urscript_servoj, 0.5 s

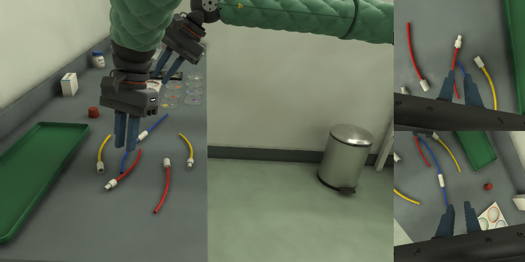R joints 91 -3 -86 50 -84 61 -74, 993 315 145, 22 51 -83, 76 44 47, 19. L joints -56 142 30 83 114 -71 -40, 870 482 62, -10 21 -97, 91 41 0, 19. Torso joints 554. Camera 372 703 391, 67 -56 -48, -62 -78 4
servoj([1.5888, -0.0567, -1.4935, 0.8776, -1.4633, 1.0572, -1.2868]) # right
rq_move(210) # right
servoj([-0.9793, 2.4717, 0.5254, 1.4437, 1.9970, -1.2316, -0.7059]) # left
rq_move(212) # left
set_torso([0.554])

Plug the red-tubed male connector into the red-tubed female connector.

servoj([1.5983, -0.0504, -1.4900, 0.8873, -1.4604, 1.0654, -1.2816]) # right
servoj([-1.0023, 2.4870, 0.5254, 1.4883, 1.8053, -1.3877, -0.6409]) # left
set_torso([0.553])
